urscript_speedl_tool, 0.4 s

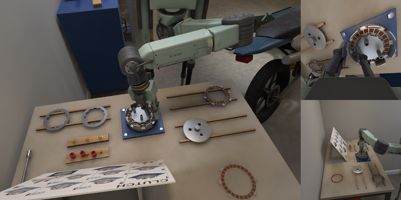R -15 584 421, 23 97 -6, -95 24 22, 25. Base. Camera 661, -3 77 64, 100 4 0

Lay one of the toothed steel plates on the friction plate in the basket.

speedl(in_tool([-0.001, -0.005, -0.043, 0.00, 0.00, 0.00]), a=5)
rq_move(202)
set_base([0.000, 0.000, 0.000])
